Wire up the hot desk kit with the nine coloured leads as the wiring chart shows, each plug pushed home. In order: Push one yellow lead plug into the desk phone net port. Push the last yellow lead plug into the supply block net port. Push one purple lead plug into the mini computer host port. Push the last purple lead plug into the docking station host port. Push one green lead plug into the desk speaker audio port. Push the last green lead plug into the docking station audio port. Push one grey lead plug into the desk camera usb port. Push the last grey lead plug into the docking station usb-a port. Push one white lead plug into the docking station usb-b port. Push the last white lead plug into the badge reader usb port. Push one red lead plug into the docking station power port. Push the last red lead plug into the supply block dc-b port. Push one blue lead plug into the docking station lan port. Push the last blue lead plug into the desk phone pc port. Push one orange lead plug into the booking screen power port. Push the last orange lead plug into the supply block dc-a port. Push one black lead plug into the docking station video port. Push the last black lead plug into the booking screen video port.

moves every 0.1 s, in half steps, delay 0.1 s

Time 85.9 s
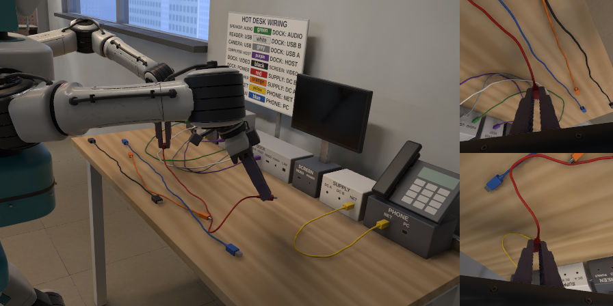C520 R529608476550586500498501600011e497534403 L456608557499586551400500497011e397530564

hold
hold
hold
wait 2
B503500496
B510500485
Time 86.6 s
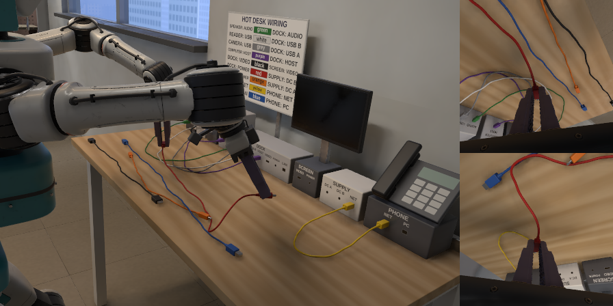C520 R529608477550587501497500600011e497534402 L456608557499586551400500498011e398530564

B519500470
R503502499 B528499456
R503502497 L504500499 B536498444
B541497436
B544497431
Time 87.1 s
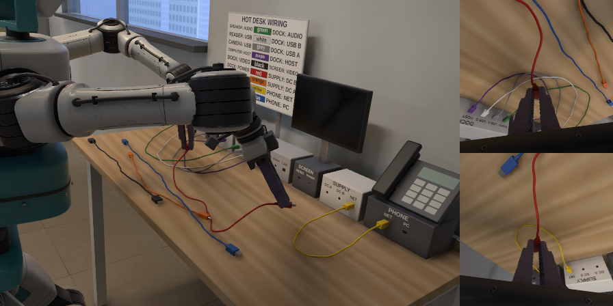C520 R544608460550586494512500599011e501534389 L484608551507586550401500513011e432530567

B543497431
R498500499500502500500 B540498436
B535498444
L498500499 B529499455
B520499468
